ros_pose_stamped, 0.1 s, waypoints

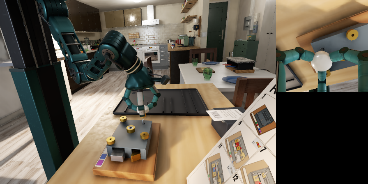R 539 -179 908, 4 0 -100, -68 -74 -3, 33, tips 0 -26 135, 22 12 135, -21 12 135. Base. Camera 698 -647 1154, -32 89 -33, 95 32 -7
pose: {position: {x: 0.5387, y: -0.1788, z: 0.9081}, orientation: {x: -0.932, y: 0.363, z: -0.017, w: 0.009}}
gripper: {position: 0.0334}
thumb: {thumb_x: 0.0000, thumb_y: -0.0258, thumb_z: 0.1355}
index: {index_x: 0.0216, index_y: 0.0124, index_z: 0.1350}
middle: {middle_x: -0.0210, middle_y: 0.0121, middle_z: 0.1349}
base: {forward: 0.0000, left: 0.0000, turn_left: 0.000}

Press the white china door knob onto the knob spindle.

pose: {position: {x: 0.5369, y: -0.1780, z: 0.8955}, orientation: {x: -0.932, y: 0.362, z: -0.019, w: 0.008}}
gripper: {position: 0.0189}
thumb: {thumb_x: 0.0000, thumb_y: -0.0070, thumb_z: 0.1236}
index: {index_x: -0.0024, index_y: -0.0025, index_z: 0.1150}
middle: {middle_x: 0.0029, middle_y: -0.0018, middle_z: 0.1169}
